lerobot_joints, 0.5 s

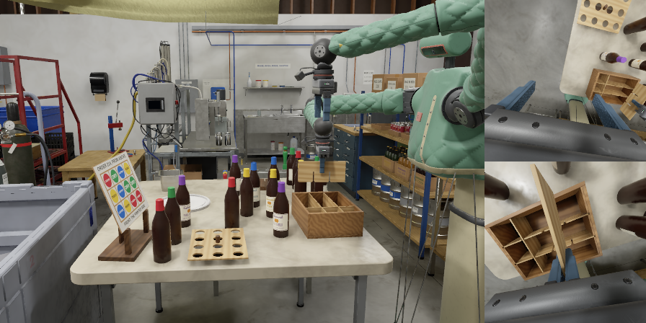R joints 86 38 -97 123 -98 85 -89, 602 -56 246, -1 -1 -100, -10 -100 1, 4. L joints -30 130 30 105 122 -77 31, 727 419 545, 0 0 -100, 0 -100 0, 110. Torso joints 927. Base. Camera 1053 1752 667, -4 -98 -20, -100 4 -1
{"right_j1.pos": 85.5, "right_j2.pos": 38.1, "right_j3.pos": -96.8, "right_j4.pos": 123.1, "right_j5.pos": -98.2, "right_j6.pos": 84.5, "right_j7.pos": -88.9, "right_grip.pos": 3, "left_j1.pos": -29.6, "left_j2.pos": 129.9, "left_j3.pos": 30.4, "left_j4.pos": 104.6, "left_j5.pos": 121.8, "left_j6.pos": -76.5, "left_j7.pos": 31.5, "left_grip.pos": 100, "t1.pos": 927.1, "forward.pos": 0.0, "left.pos": 0.0, "turn_left.pos": 0.0}

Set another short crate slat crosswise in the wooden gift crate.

{"right_j1.pos": 84.0, "right_j2.pos": 31.2, "right_j3.pos": -97.9, "right_j4.pos": 120.3, "right_j5.pos": -100.1, "right_j6.pos": 83.1, "right_j7.pos": -92.5, "right_grip.pos": 0, "left_j1.pos": -29.6, "left_j2.pos": 130.0, "left_j3.pos": 30.4, "left_j4.pos": 104.9, "left_j5.pos": 121.7, "left_j6.pos": -76.4, "left_j7.pos": 31.8, "left_grip.pos": 100, "t1.pos": 928.7, "forward.pos": 0.0, "left.pos": 0.0, "turn_left.pos": 0.0}
